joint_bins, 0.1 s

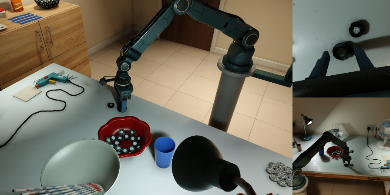R joints 43 59 83 -1 32 -6, 414 -389 775, 8 -6 -99, -60 -80 0, 56. Camera 1045 124 1472, -67 -40 -63, -52 85 1

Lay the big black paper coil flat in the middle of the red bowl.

128 128 128 128 127 128 129
